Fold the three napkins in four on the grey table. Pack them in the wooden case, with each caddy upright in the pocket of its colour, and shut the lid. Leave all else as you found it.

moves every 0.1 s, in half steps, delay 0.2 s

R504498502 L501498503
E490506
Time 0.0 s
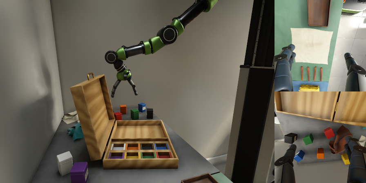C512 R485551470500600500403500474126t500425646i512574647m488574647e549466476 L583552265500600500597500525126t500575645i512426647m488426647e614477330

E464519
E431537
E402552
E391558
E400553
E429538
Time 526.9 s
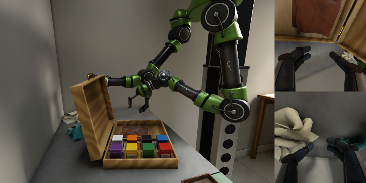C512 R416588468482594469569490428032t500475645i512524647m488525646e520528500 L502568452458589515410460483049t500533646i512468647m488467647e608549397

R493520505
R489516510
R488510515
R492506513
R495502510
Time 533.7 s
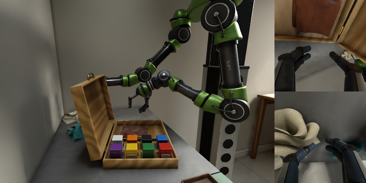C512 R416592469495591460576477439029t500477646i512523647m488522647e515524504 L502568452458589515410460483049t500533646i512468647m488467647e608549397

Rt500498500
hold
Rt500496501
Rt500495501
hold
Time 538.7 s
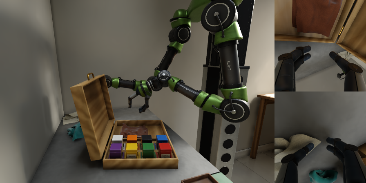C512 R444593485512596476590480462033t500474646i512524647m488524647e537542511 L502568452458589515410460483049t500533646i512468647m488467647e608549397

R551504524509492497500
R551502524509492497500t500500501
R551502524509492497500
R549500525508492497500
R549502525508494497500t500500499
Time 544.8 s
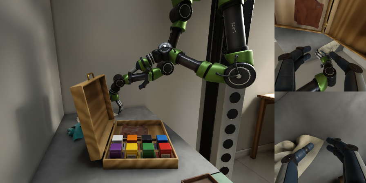C512 R465593501516599501596484479033t500474646i512524647m488524647e555514516 L502533452458589515410460483049t500533646i512468647m488467647e608514397

hold
R504502501
R510502503
R519502506502498499500
R532502512t500498501
R543502514504496501500
R551504518504494501500t500498500
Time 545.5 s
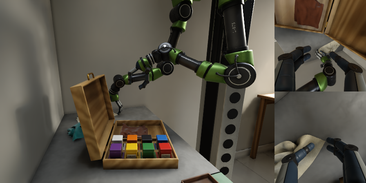C512 R466593501516599501597485479031t500476645i512524647m488524647e556514516 L502533452458589515410460483049t500533646i512468647m488467647e608514397

R554504519506494500500
R554504521506494500500
R554504521506494500500
R554504521
R554504519506496500500t500500501
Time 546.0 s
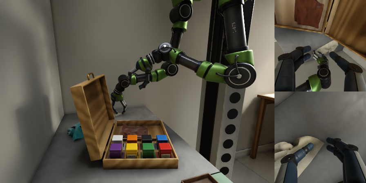C512 R473593504515599505597486481033t500474645i512524647m488524647e565516518 L503533452458589515410460483049t500533646i512468647m488467647e608514397

R555504518506496500500t500501501
R555504518506494500500
R556504520506494498500
R556504520506494498500t500501500
R556504520
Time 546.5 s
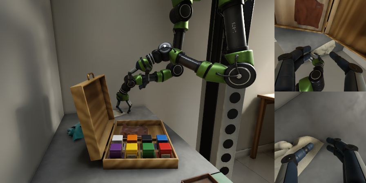C512 R483593508513599510598489484033t500474646i512524647m488524647e575517520 L502533452458589515410460483049t500533646i512468647m488467647e608514397

R556504520506496498500
R556504520504496499500
R556502520506496498500
R554502521506496498500
R554502521506494498500
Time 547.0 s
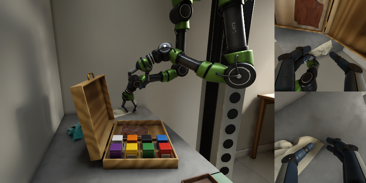C512 R493593512513598513599489487032t500475646i512524647m488524647e585517523 L502533452458589515410460483049t500533646i512468647m488467647e608515397

R554504521506494500500t500501500
R554504519
R547504517504496499500
R539502514
R527502510502498499500
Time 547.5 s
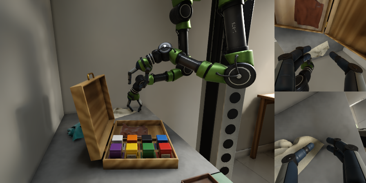C512 R502593515512598517599490490032t500475646i512524647m488524647e594516525 L502533452458589515410460483049t500533646i512468647m488467647e608515397

hold
hold
hold
hold
Rt500499500 B496500500
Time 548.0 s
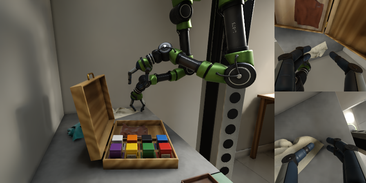C512 R507593517511598518599490492032t500475646i512524647m488524647e599515526 L503533452458589515410460483049t500533646i512468647m488467647e608515397

B484500500
B469500500
B462500500
Rt500501500 B467500500
B481500500
hold
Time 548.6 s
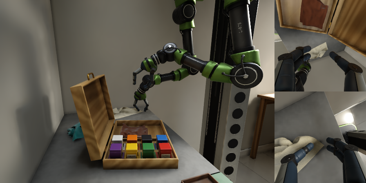C512 R516593518512598519599490492033t500474645i512524647m488524647e610515527 L512533453458590515410461483049t500533646i512468647m488467647e618514397

hold
hold
hold
hold
Rt500495502
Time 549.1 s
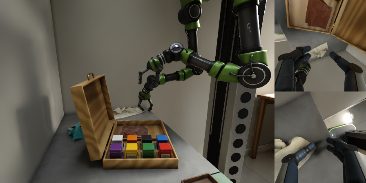C512 R522594518512598519599490492030t500477645i512524647m488524647e613516527 L517533453458590515410460483049t500533646i512468647m488467647e622515399

hold
Rt500497501
hold
hold
hold
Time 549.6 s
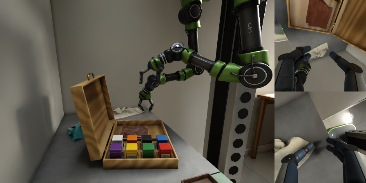C512 R523593518511598519599490492033t500474646i512524647m488524647e614515528 L518533453458589515410460483049t500533646i512468647m488467647e623514398

hold
hold
R502496499 L495508510501500496500
R500494500 L487520522501502491500t500499500i500501500m500501500
R500492500 L473536537503504484500
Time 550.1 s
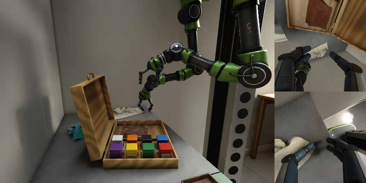C512 R522593518512598519599490491032t500475646i512524647m488524647e614515528 L517533453458589515410460483049t500533646i512468647m488467647e623515398

R498490501t500501500 L465548551505506479500
R498488501 L457554558506506476500t500496499i500503499m500503499
R498488501 L456558560508506474500t500497500i500503500m500503500
R498490501 L454562561507506472500t500496499i500503499m500503499
R496494501 L453562559507506472500t500499500i500502500m500502500
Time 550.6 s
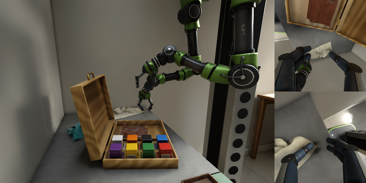C512 R522592518512598519599489491034t500474646i512524647m488524647e614515528 L513540460467593518406470485047t500532646i512469647m488468647e615517405

R494496500 L448562557505506473500t500497500i500502500m500502500
R491498499 L447560555506506475500t500500501
R487498500 L445560554505506477500t500497500i500502500m500502500
R481498500 L442560552505506477500t500499500
R477498502 L442560551505506477500t500499500
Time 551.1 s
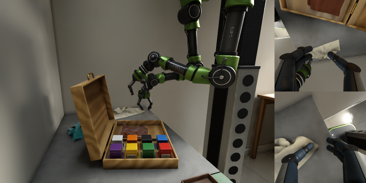C512 R521591519512598519599489492033t500474646i512524647m488524647e613516527 L504551471484596522402487487040t500528645i512472646m488472646e599517415

R477498502 L441562549505506477500i500499500m500499500
R479500501 L444564545505506477500i500501500m500501500
R481500500 L445568543505506477500i500499500m500499500
R483504500 L453572540505504483500t500496499i500502500m500502500
R487508500 L458574538503502490500t500499500i500501500
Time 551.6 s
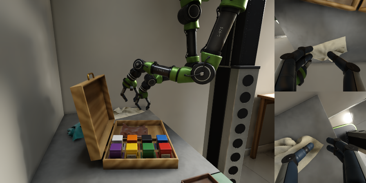C512 R517591519512598518599489491033t500474646i512524647m488524647e610516526 L492565483503597525400505492038t500527646i512473646m488473646e582514425

R494512500 L468568530t500497499i500502500
R496512499 L478556523t500502500i500501500
R497508499 L488536513
hold
hold
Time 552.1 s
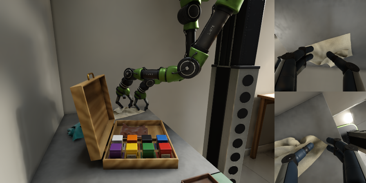C512 R514593519512598518599489491033t500474646i512524647m488524647e607517525 L484579490511596526401513494034t500525645i512475646m488474646e569509433

hold
hold
Rt500501499
hold
R503500497 L501498497
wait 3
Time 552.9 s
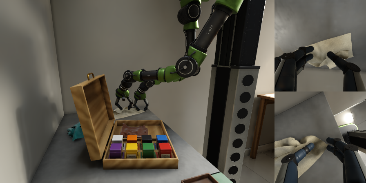C512 R513593519512598518599489491032t500475645i512524647m488524647e606517525 L484581491511596526401513494035t500527645i512475646m488474646e568508434

hold
R504500499
R509502501
R516504503
R523504505t500499501
R530504506
R534502507
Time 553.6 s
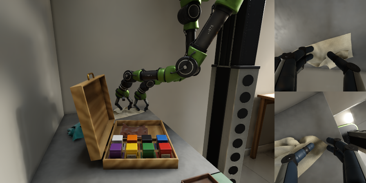C512 R514594519512598518599490492032t500475645i512524647m488524647e607517525 L483581490511596526401513494035t500527645i512475646m488474646e568508434

R539504507501500497500
R539504507
R539504507
R537504508t500501500
R535504509
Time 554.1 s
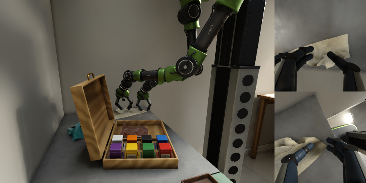C512 R519593520511598519599490492033t500474646i512524647m488524647e612516527 L483581490511596526401513494035t500527645i512475646m488474646e568508434

R531504508
R523504505t500501500
R516504503
hold
Rt500501500
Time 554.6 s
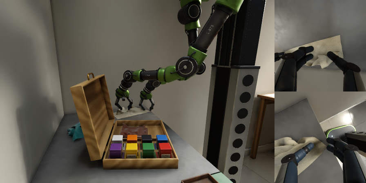C512 R525593521511598519599490492033t500474646i512524647m488524647e617515528 L483581490511596526401513494035t500527645i512475646m488474646e568508434

hold
hold
Rt500502500 L498506501
L492514503
L487528507
L482538509
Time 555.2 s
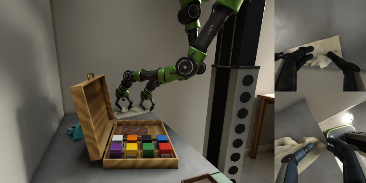C512 R526593522512598519599490492032t500475645i512524647m488524647e618514528 L483581491511596526401513494035t500527645i512475646m488474646e568508434

L484546508
L486550507
Rt500500501 L491544505
L495534504
L498522501
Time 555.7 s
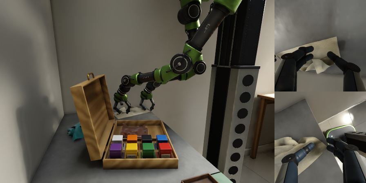C512 R525593522512597519599490492031t500476645i512524647m488524647e618514528 L480590492511596526401513494035t500527645i512475646m488474646e562504437

Rt500499500
hold
Rt500499500
Rt500499500
hold
Rt500499500 L504500499
L506500494
L512502485
